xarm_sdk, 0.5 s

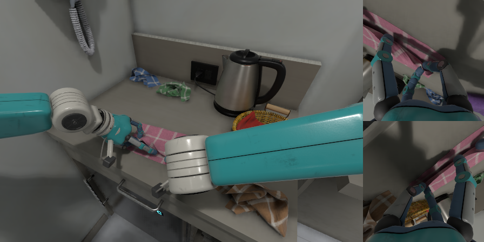R 420 39 156, 57 1 -82, 82 2 57, 0, tips 0 -2 124, 76 0 122, 0 6 127, -76 0 121. L 480 224 148, 49 -32 -81, -69 43 -58, 0, tips 0 7 120, 76 0 122, 0 -6 120, -76 0 121. Base. Head 13 41. Camera 158 18 533, 73 16 -66, 22 -98 0
right.set_servo_cartesian([419.9, 38.6, 156.1, 145.1, 0.0, 91.2])
right.set_gripper_position(0)
right.move_thumb(0.0, -2.0, 124.4)
right.move_index(75.9, 0.0, 121.5)
right.move_middle(0.0, 6.3, 126.7)
right.move_ring(-75.6, 0.0, 121.4)
left.set_servo_cartesian([480.0, 224.2, 148.3, -144.5, -0.4, -122.5])
left.set_gripper_position(0)
left.move_thumb(0.0, 6.5, 119.9)
left.move_index(75.9, 0.0, 121.7)
left.move_middle(0.0, -5.8, 119.5)
left.move_ring(-76.2, 0.0, 121.2)
base.move(0.0, 0.0, 0.0)
head.move(12.5, 41.3)

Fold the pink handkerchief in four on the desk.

right.set_servo_cartesian([419.9, 38.5, 156.2, 145.0, 0.0, 91.2])
right.set_gripper_position(141)
right.move_thumb(0.0, -17.3, 122.8)
right.move_index(97.1, 0.0, 108.2)
right.move_middle(0.0, 17.0, 122.9)
right.move_ring(-95.5, 0.0, 109.1)
left.set_gripper_position(126)
left.move_thumb(0.0, 16.6, 123.1)
left.move_index(95.9, 0.0, 108.9)
left.move_middle(0.0, -16.4, 123.0)
left.move_ring(-95.5, 0.0, 109.3)
base.move(-0.1, 0.0, 0.0)
head.move(12.6, 41.4)
